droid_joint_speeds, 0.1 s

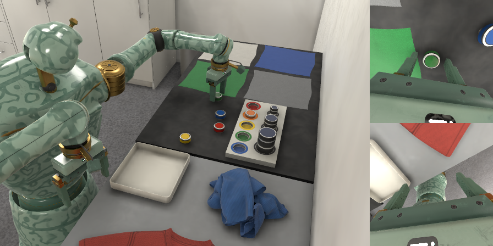R joints 141 35 -87 119 -100 117 -133, 451 -112 913, 0 0 -100, 0 -100 0, 110. L joints 106 105 -74 104 136 -121 41, 398 580 804, -1 0 -100, 0 -100 0, 63. Torso joints 82. Base. Camera 994 -426 1553, -48 63 -61, 80 60 0

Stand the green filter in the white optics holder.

[0.00, 0.00, 0.00, 0.00, 0.00, 0.00, 0.00, 0.00, 0.00, 0.00, 0.00, 0.00, 0.00, 0.00, 0.00, 0.45, 0.000, 0.000, 0.000, 0.00]
